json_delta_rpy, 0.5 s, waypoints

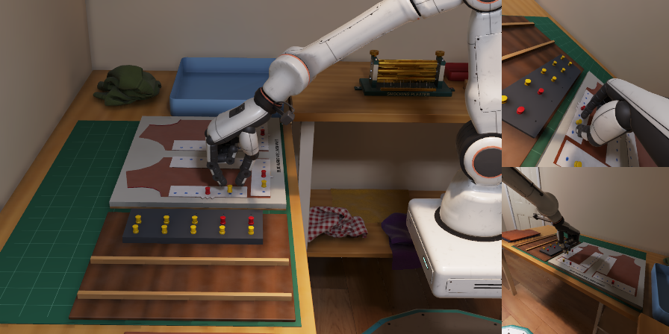R 606 -65 60, 0 -7 -100, 100 0 0, 6, tips 21 47 176, 23 86 178, 9 62 100, -14 58 89, -30 55 80. Base. Camera 562 1293 785, 0 -89 -46, -100 0 1

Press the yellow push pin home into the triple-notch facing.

{"arm": {"position": {"x": -14.8, "y": -3.1, "z": -1.0}, "rotation": {"roll": 4.2, "pitch": 4.1, "yaw": -0.3}, "thumb": {"thumb_x": 0.1, "thumb_y": -0.4, "thumb_z": 0.0}, "index": {"index_x": -0.4, "index_y": -0.5, "index_z": -0.3}, "middle": {"middle_x": -0.6, "middle_y": -0.1, "middle_z": 5.3}, "ring": {"ring_x": 0.0, "ring_y": 0.0, "ring_z": 3.9}, "little": {"little_x": 0.6, "little_y": 0.2, "little_z": 4.2}}, "base": {"forward": 0.5, "left": 0.0, "turn_left": 0.0}}
